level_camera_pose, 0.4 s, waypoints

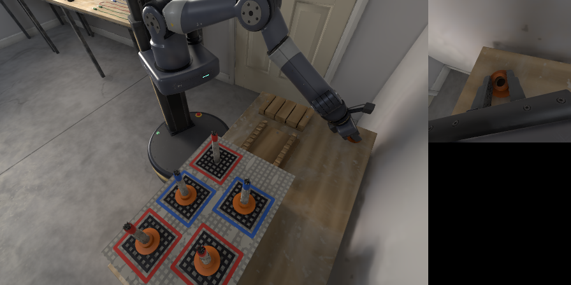R 476 590 471, 72 70 -4, -6 1 -100, 27. Base. Camera 609, -5 79 61, 100 6 0
R619647368572570496494501400027 B500500500

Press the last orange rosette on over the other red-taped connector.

R618643367572569495492501400000
